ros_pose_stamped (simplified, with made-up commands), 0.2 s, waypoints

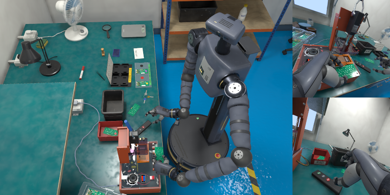R 459 11 104, 70 -11 -70, 52 -59 62, 37, tips 15 11 125, 15 83 125, 7 44 74, -10 40 66, -21 39 60. L 504 297 150, -22 -79 -58, -96 28 -3, 19, tips 15 -23 124, 16 -69 125, 7 -45 63, -10 -43 55, -22 -42 51. Base. Camera 760 838 1542, -19 -56 -81, -95 32 0
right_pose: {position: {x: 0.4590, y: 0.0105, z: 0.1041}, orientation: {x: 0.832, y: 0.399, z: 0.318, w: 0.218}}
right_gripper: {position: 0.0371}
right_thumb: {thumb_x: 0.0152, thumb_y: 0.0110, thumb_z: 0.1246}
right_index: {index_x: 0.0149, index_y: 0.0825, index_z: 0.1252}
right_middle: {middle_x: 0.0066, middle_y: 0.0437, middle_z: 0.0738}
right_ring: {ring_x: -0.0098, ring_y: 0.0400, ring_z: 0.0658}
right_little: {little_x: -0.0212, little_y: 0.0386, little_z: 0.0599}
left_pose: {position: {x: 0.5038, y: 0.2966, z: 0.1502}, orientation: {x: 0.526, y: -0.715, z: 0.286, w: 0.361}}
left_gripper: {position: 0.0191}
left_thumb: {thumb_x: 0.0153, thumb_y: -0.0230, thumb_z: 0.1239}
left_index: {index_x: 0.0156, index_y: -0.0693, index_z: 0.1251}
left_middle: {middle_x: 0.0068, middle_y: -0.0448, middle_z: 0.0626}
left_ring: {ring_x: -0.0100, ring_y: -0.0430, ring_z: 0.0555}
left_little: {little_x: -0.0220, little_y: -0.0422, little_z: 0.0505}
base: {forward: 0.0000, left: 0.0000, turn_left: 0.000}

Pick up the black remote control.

right_pose: {position: {x: 0.4711, y: 0.0102, z: 0.0951}, orientation: {x: 0.866, y: 0.359, z: 0.313, w: 0.150}}
right_gripper: {position: 0.0369}
right_thumb: {thumb_x: 0.0151, thumb_y: 0.0112, thumb_z: 0.1246}
right_index: {index_x: 0.0155, index_y: 0.0822, index_z: 0.1252}
right_middle: {middle_x: 0.0066, middle_y: 0.0438, middle_z: 0.0735}
right_ring: {ring_x: -0.0099, ring_y: 0.0399, ring_z: 0.0658}
right_little: {little_x: -0.0209, little_y: 0.0386, little_z: 0.0599}
left_pose: {position: {x: 0.5039, y: 0.2957, z: 0.1500}, orientation: {x: 0.526, y: -0.714, z: 0.286, w: 0.362}}
left_gripper: {position: 0.0037}
left_thumb: {thumb_x: 0.0163, thumb_y: -0.0340, thumb_z: 0.1213}
left_index: {index_x: 0.0168, index_y: -0.0588, index_z: 0.1225}
left_middle: {middle_x: 0.0068, middle_y: -0.0449, middle_z: 0.0626}
left_ring: {ring_x: -0.0101, ring_y: -0.0433, ring_z: 0.0553}
left_little: {little_x: -0.0216, little_y: -0.0422, little_z: 0.0505}
base: {forward: 0.0001, left: 0.0000, turn_left: 0.000}
